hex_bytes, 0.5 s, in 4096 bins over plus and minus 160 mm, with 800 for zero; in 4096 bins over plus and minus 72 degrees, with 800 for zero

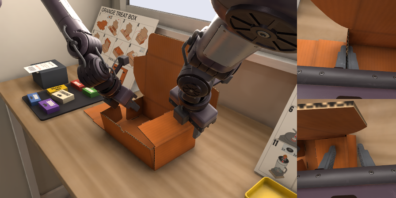R 105 385 579, 5 88 48, 62 35 -70, 47. L -44 427 752, 49 75 44, 67 0 -75, 2. Base. Camera 471, 0 47 88, 100 0 0

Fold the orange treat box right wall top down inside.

79A7B28DE67A8B675690A7FD7F08017F9801800FFF800800800
